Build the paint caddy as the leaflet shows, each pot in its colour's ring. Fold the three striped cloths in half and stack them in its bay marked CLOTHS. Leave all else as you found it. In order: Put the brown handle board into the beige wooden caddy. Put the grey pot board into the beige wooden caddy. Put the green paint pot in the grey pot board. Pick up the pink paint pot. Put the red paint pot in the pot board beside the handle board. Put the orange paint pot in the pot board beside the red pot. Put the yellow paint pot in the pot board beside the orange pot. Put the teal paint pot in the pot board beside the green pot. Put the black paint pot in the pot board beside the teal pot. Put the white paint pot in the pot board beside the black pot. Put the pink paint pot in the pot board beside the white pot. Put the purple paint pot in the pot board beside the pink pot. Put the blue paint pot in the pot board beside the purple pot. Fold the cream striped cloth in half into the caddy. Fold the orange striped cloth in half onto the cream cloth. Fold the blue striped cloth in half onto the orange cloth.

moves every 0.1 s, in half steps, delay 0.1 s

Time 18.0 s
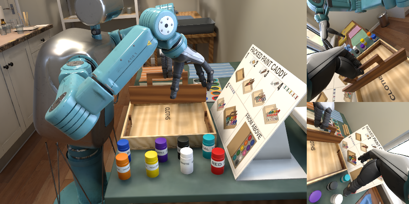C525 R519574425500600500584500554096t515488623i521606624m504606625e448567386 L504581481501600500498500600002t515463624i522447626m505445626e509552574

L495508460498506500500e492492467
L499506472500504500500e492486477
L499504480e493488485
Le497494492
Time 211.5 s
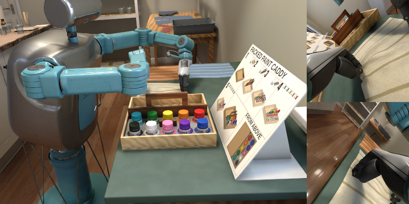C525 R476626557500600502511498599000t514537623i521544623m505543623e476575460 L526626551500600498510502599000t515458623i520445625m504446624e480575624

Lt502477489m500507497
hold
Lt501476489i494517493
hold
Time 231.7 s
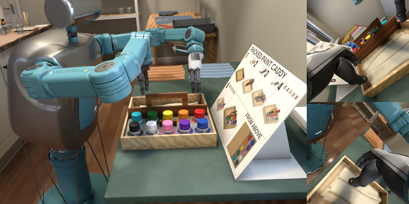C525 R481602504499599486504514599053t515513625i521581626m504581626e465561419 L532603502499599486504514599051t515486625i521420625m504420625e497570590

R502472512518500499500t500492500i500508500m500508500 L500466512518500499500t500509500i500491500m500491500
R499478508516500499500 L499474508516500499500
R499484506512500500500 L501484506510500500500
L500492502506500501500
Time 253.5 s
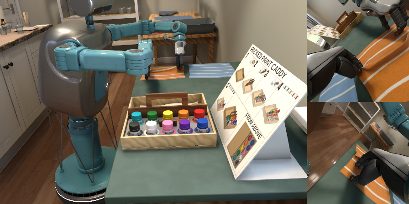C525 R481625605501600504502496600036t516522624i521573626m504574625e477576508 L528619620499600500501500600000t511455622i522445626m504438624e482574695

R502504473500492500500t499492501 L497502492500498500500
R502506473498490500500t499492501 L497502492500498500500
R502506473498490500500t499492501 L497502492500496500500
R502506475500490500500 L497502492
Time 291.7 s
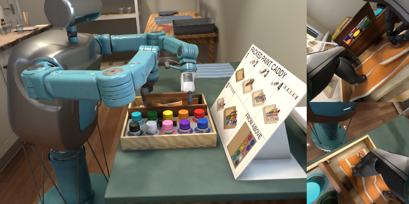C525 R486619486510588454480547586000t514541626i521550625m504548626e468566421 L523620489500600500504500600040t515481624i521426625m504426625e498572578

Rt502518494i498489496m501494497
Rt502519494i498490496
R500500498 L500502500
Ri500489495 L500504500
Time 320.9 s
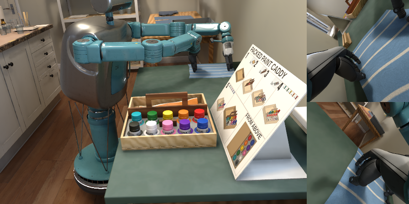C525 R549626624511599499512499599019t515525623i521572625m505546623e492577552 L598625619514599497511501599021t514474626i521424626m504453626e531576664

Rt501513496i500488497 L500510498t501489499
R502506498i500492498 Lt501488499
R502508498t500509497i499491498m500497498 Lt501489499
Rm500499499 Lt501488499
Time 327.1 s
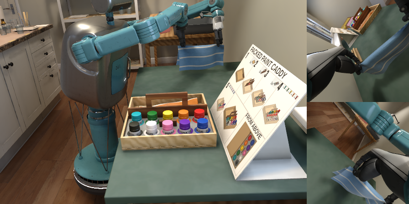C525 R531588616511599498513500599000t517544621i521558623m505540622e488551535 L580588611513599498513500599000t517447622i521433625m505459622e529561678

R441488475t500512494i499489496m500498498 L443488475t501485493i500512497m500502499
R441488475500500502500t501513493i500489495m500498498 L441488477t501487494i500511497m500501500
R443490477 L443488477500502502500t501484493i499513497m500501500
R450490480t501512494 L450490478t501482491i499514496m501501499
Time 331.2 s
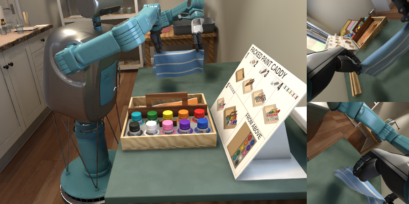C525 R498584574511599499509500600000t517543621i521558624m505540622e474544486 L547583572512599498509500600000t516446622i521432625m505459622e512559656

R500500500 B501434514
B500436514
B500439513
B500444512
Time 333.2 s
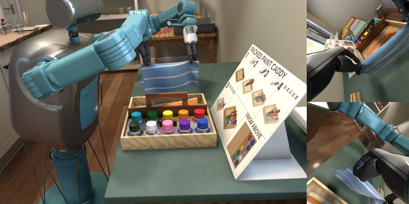C525 R485584529511599500500500600000t517543621i521558624m505540622e468544435 L534583530512599500501500600000t516446622i521432625m505459622e491559608

hold
hold
hold
hold
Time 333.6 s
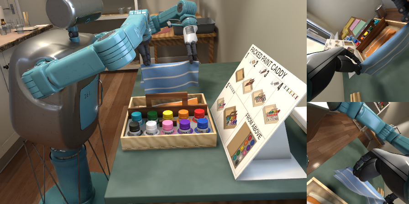C525 R485584529511599500500500600000t517543621i521558624m505540622e468544435 L534583530512599500501500600000t516446622i521432625m505459622e491559608

hold
hold
hold
hold
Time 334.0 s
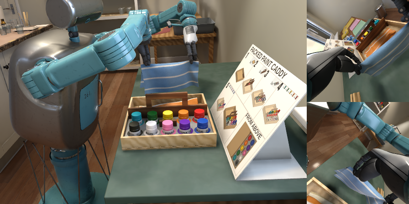C525 R485584529511599500500500600000t517543621i521558624m505540622e468544435 L534583530512599500501500600000t516446622i521432625m505459622e491559608

hold
hold
R499498492 L499498492
R497496484498500500500 L497496484498500500500
R495492472496500501500 L495494470496500499500
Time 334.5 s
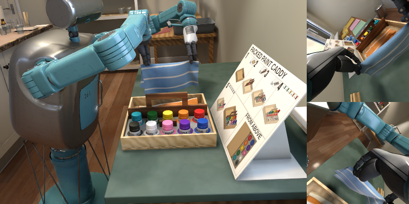C525 R485584528511599500500500600000t517543621i521558624m505540622e468544435 L534583530512599500501500600000t516446622i521432625m505459622e491558608

R492490465494500501500 L493492461494500499500
R490490455490500502500 L492494451492500499500
R491492447488500500500 L491496445488500500500
R492496442486502500500e478488467 L492500440486500500500
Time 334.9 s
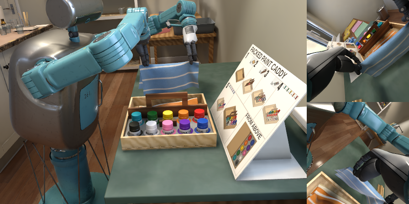C525 R484582521510599495500505600000t517543621i521558624m505540622e466544430 L533582522512599495501505600000t516446622i521432625m505459622e493558604

R492500440484502501500e479488469 L492502440484502501500
R490504441484500501500e479490471 L492504440484502501500
R492504442484500501500 L492506440484500501500
R495506444484500501500 L492510440484500501500
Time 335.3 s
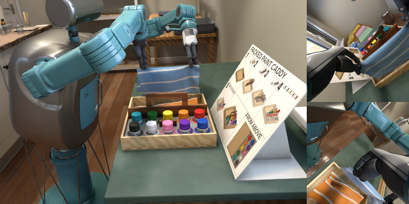C525 R482581509511598486501514599000t517543621i521558624m505540622e462541423 L531582510512598486501514599000t516446622i521432625m505459622e495560598

R495510444484502501500 L494512442484500499500
R495514444484502501500 L494516442484500501500e508516476
R495516444484500501500 L495518444484500501500
R497518444484500501500 L497522444484500499500
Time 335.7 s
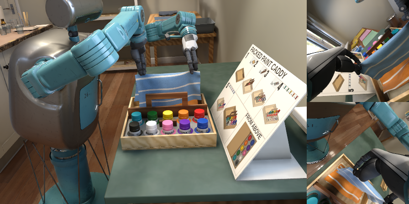C525 R481584495510596473502527596000t517543621i521558624m505540622e458542417 L530584495512596473501527596000t516446622i521432625m505459622e497564593

R497520448484500501500e483498481 L497524446484500499500
R496520454484500501500 L496522452486500500500
R497516460486500500500 L497518460488500500500
R499512472490500502500 L499512472490500500500
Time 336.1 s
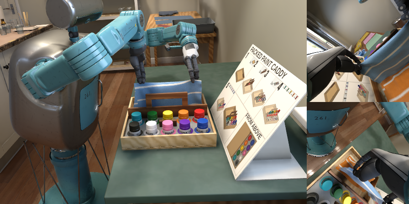C525 R480587484510593464502536593000t517543621i521558624m505540622e455542413 L529589485512592464501536593000t516446622i521432625m505459622e499570588

R499508480494500501500 L499510480492500501500
L500506490
R500502498
hold
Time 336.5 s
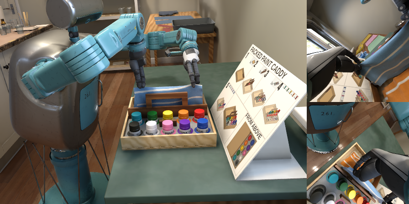C525 R480589478510590458502542591000t517543621i521558624m505540622e453543411 L529591479511590458501542591000t516446622i521432625m505459622e499573585

hold
hold
hold
L500500502
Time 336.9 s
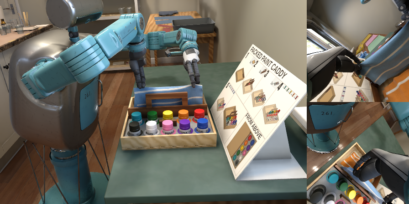C525 R480589479510590458502542591000t517543621i521558624m505540622e453543411 L529591479511590458501542591000t516446622i521432625m505459622e499573585

hold
hold
hold
hold
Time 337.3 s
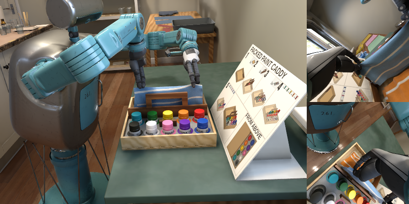C525 R480589479510590458502542591000t517543621i521558624m505540622e453543411 L529591479511590458501542591000t516446622i521432625m505459622e499573585

hold
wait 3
R499504496 L499506496
R499508496 L499514494
R501514506 L500522498
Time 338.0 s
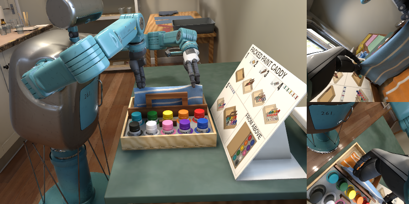C525 R480590478510590458502542591000t517543621i521558624m505540622e453543411 L529592479511590458501542591000t516446622i521432625m505459622e499573585

R501520520 L499524506502502498500e499506506
R502522522 L500518514e498502514
R499520518 L501510520500500500500
R501518516 L502508522
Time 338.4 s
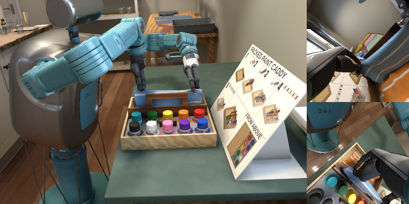C525 R480593481510590458502542591000t517543621i521558624m505540622e455544412 L529596479512590458502542591000t516446622i521432625m505459622e499575586

R501516518 L500508524
R502514522 L500510526
R502514526 L501512528
R501514528 L503512530
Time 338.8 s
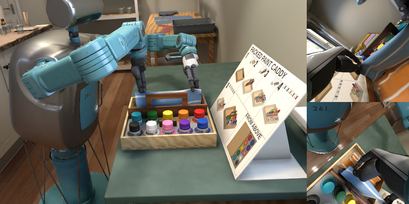C525 R480597485510590458502542591000t517543621i521558624m505540622e458545415 L529598485512590458502542591000t516446622i521432625m505459622e498577591

R501516530 L503514530
R501518528e514496524 L501516530
R503518528 L503518530
R503518528 L501518528
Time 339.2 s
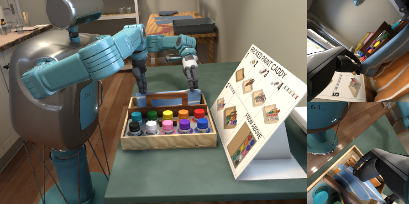C525 R481601491510590458502542591000t517543621i521558624m505540622e462545421 L530601491512590458502542591000t516446622i521432625m505459622e496579597

R501520528 L502520526
R500520526 L502520524
R502520522 L500520522
R501520520 L501518520
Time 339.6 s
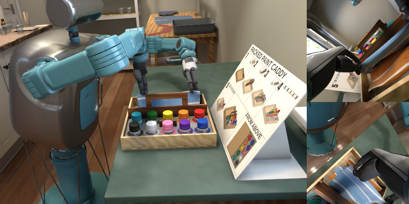C525 R481604497510590458502542591000t517543621i521558624m505540622e465546426 L530605496512590458502542591000t516446622i521432625m505459622e494582601

R502520522 L501518520
R501518520 L501516518
R501516518 L501516518
R501516516 L501516516
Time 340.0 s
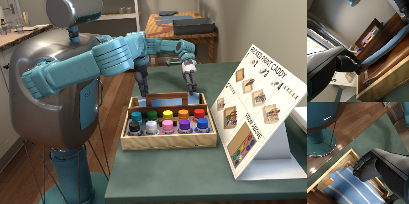C525 R481609502510590458502542591000t517543621i521558624m505540622e468548430 L530609501512590458502542591000t516446622i521432625m505459622e493584605

R500516514 L500514514e494502511
R500510510 L501508508e497498509
hold
hold
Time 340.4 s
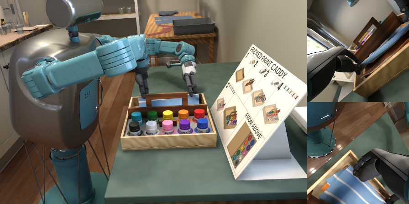C525 R481612505510590458502542591000t517543621i521558624m505540622e469549433 L530612504512590458502542591000t516446622i521432625m505459622e491585607

hold
hold
hold
hold
hold
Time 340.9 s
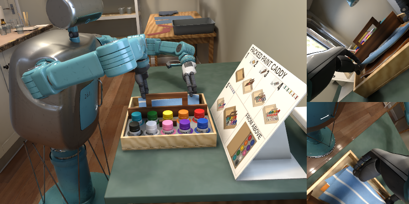C525 R481612505510590458502542591000t517543621i521558624m505540622e469549433 L530612504512590458502542591000t516446622i521432625m505459622e491585607

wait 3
R501494504
R501488508498500500500 L498500500498500500500
R502486510
R499488508
R499492504t499497501i500499499m499507502 L502498500t500501500i500507499m500494502
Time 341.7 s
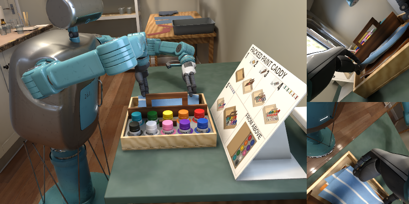C525 R481610506510590457502543590000t517543621i521558624m505540622e470548434 L530612504511590458502542591000t516446622i521432625m505459622e491586607

R500498502t499492503i500501501m500510502 Lt499513502i500506500m499487503
Rt498489503i500503501m499518503 Lt499517502m499483504
Rt498491503m500512502 Lt499515501m500487503
Ri500502501m500511502 Lt498516501i500502500m500490501
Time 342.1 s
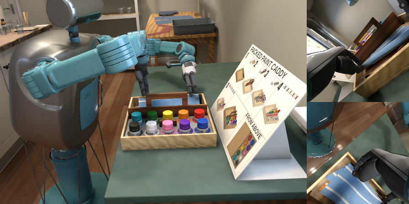C525 R481609507510590457502543590003t516537623i521559625m504550624e470548435 L530611504512590458502543590000t517454623i521437625m504450624e491586607

Lt499509501m500494500
Lt500505500
Rt500498500i500501500m500503500 Lt500502500i500499500m500496500
L500500498m500498500
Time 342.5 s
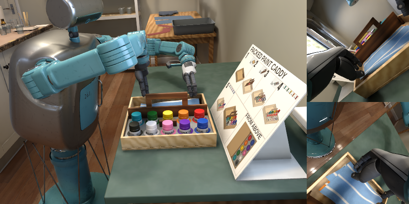C525 R481609507510590457502543590014t515533624i521561626m504560626e470548435 L530611504511590458502543590013t515468624i521439625m504440625e491586607

R500502500t500498500i500502500m500502500 Lt500503500i500497500m500497500
R500502498502500502500t500497500i500503500m500503500 L499498496502500500500
R500502498504500501500 L499496496504500499500t500503500i500497500m500497500
R499500496506500499500t500496500i500504500m500504500 L499496496506500499500t500504500i500496500m500497500
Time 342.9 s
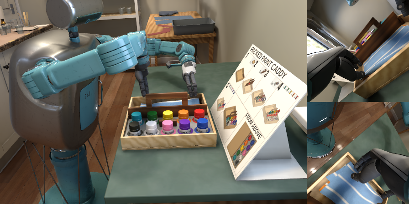C525 R481609507510590457502543590017t515531624i521563626m504563626e470548435 L530611504511590458502542591018t515469624i521437625m504436625e492585607

R499500496t500498500i500502500m500502500 L499496496506500501500m500497500
R499498496504500499500t500495500i500505500m500504500e494496489 L499496494506500501500t500505500i500496500m500496500
R501496496506500501500t500498500i500502500m500502500 L501494494508500501500t500503500
R501492494509500503500t500494500i500505500m500505500 L501490494511500502500t500505500i500495500m500495500
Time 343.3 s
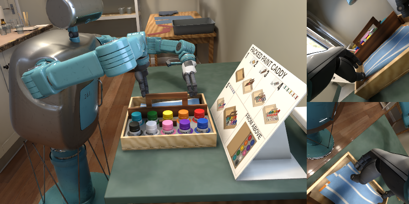C525 R481609506510591461502539592025t515527624i521567626m504567625e469549432 L530610503511592462502538592027t515474624i521432625m504432625e493583605

R501492494513502504500t500498500i500502500m500502500 L501488492513502504500t500503500i500497500m500497500
R501488492517502505500t501495500i500505500m500505500 L501484494517502505500t500505500i500496500m500496500
R500484490519502505500 L499480494519502505500m500497500
R500480490521502505500 L501478494521500507500
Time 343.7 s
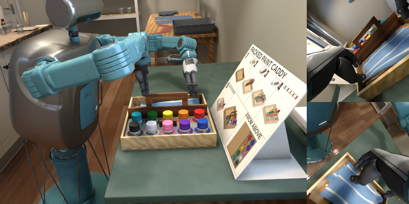C525 R481608505507594468502532595033t515523624i521571626m504571626e467551427 L530609502509595469502531595035t515478624i521428625m504428625e495578601

R500476490523502504500t500498500 L501476494523500506500
R500476490525500504500 L501476494523502506500
R500478490525500506500 L501476494523502506500
R501482492523500506500 L501480494521500505500
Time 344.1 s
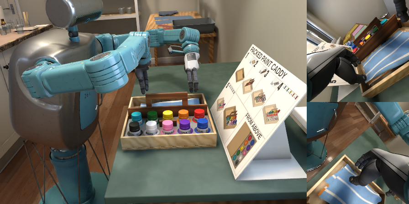C525 R481603503503599486502514599040t515520624i521574626m504574626e463555417 L530603501504599487502513599040t515481624i521426625m504426625e497570593

R501486494519500505500 L501482496519500505500
R500492498511500502500 L500490498
R500498500504500501500 L500496500504500501500
hold
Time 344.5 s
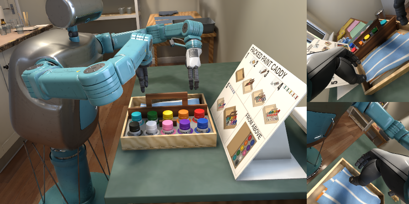C525 R481600502500600499502501600040t515519624i521574626m504574626e460560412 L530600501500600499502501600040t515481624i521426625m504426625e498565585

L500500500
hold
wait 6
Rt503501500i500503500m500501500
Rt526514499i501519499m500511502
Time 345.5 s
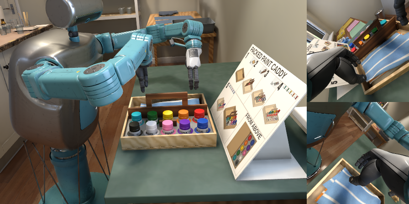C525 R481600503500600500501500600040t515519624i521574626m504574626e460560412 L530600501500600500502500600040t515481624i521426625m504426625e498565585

Rt547535487i503543491m500538501
Rt549555470i504554482m500558491
Rt525564457i504546477m500557482
Rt494555460i503524484m501542477
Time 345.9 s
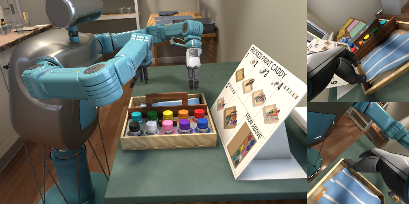C525 R481600503500600500501500600048t568559607i524623615m504621624e460560412 L530600501500600500502500600040t515481624i521426625m504426625e498565585

Rt486533475i502511490
Rt492512491i500503496m500504496
Rt496497503i494484513m499479514
Rt494481512i491451526m499434518
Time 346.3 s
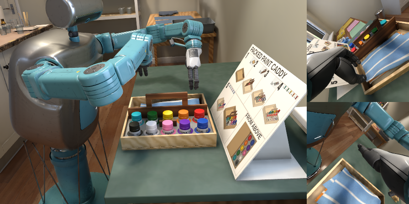C525 R481600503500600500501500600027t560601575i526639602m504648607e460560412 L530600501500600500502500600040t515481624i521426625m504426625e498565585

Rt484467512i491421523m501404487
Rt472456504i497427509m502420459
Rt470460496i500457499m503459456
Rt478472493
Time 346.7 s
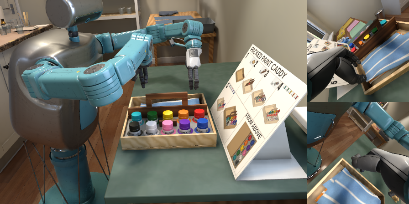C525 R481600503500600500501500600000t539565587i516559627m505548593e460560412 L530600501500600500502500600040t515481624i521426625m504426625e498565585

Rt490488496i500496499m500497493
Rt496496497m500499494
R500502500t498498498i500496499m500500495
R498504498496500501500t498498499i500496499
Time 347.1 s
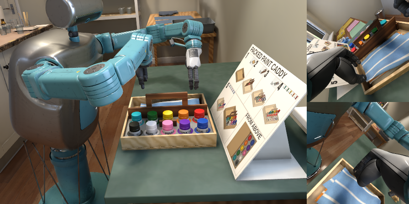C525 R481600503500600500501500600000t523546582i517551626m506543578e460560412 L530600501500600500502500600040t515481624i521426625m504426625e498565585

R497508494492502501500
R495512493488502502500e501482504
R492516489485502505500e503484508
R492520487483502505500e506488511
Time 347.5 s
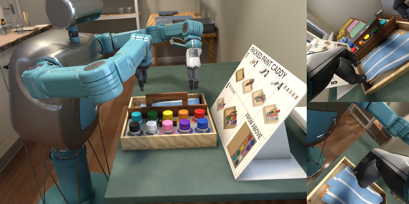C525 R480602501498600493502507600000t521544581i517548625m506543575e461558413 L530600501500600500502500600040t515481624i521426625m504426625e498565585

R491524485480502503500
R489524486478502504500
R489524486479502506500
R489524486479502506500
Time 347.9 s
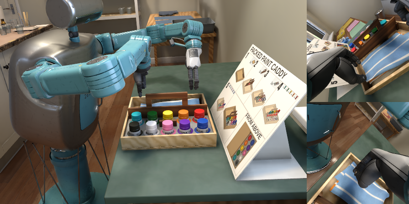C525 R478607497495598478503522598000t521544581i517548625m506543575e462556415 L530600501500600500502500600040t515481624i521426625m504426625e498565585

R489524484480502503500
R489524484480502503500
R491526485479502506500
R492526487481502505500
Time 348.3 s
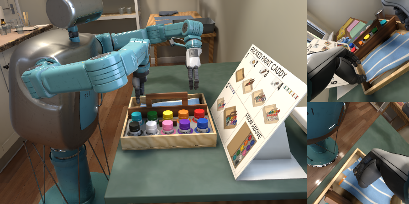C525 R476612493492593464504536593000t521544581i517548625m506543575e464554418 L530600501500600500502500600040t515481624i521426625m504426625e498565585

R490530488484502503500
R488534490
R491534493496500501500e502506502
R495526497
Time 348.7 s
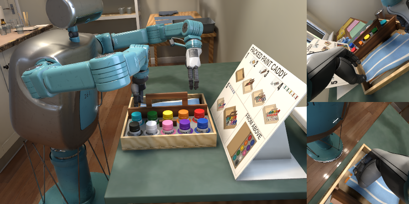C525 R474618491489589456504545589000t521544581i517548625m506543575e466555421 L530600501500600500502500600040t515481624i521426625m504426625e498565585

R498516498
hold
R500502500
hold
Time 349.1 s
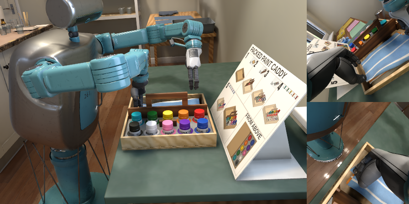C525 R473621490489589455504546589000t521544581i517548625m506543575e466556421 L530600501500600500502500600040t515481624i521426625m504426625e498565585

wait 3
R501504504
R502508510
hold
R501500504
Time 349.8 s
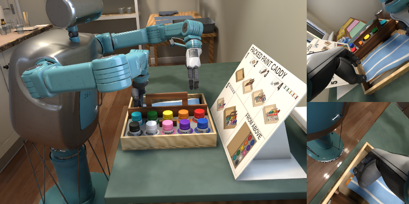C525 R473622491489589455504545589000t521544581i517548624m506543575e466557422 L530600501500600500502500600040t515481624i521426625m504426625e498565585

hold
hold
R500502500
hold
hold
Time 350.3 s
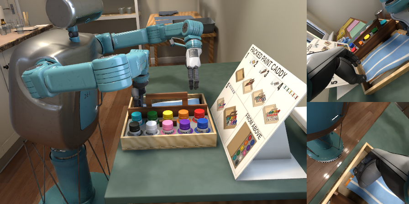C525 R473622492489589455504545589000t521544581i517548624m506543575e467557422 L530600501500600500502500600040t515481624i521426625m504426625e498565585

R500502500
hold
hold
R500500498
R499502496i500501500
